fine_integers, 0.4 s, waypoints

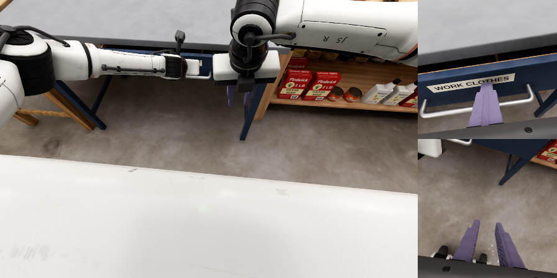R 468 -45 893, 21 -5 -98, 10 -99 7, 32. L 722 151 779, 76 0 -64, 0 -100 0, 0. Base. Head 6 63. Camera 133 6 1296, 45 4 -89, 10 -100 0
46846,-4513,89281,30595,1650,3229,3208,72221,15098,77932,28463,54,13223,0,0,0,0,983,10973

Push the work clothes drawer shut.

46873,-4518,89248,30602,1650,3215,3208,74623,15073,77873,28517,3,13246,0,2,0,0,983,10967
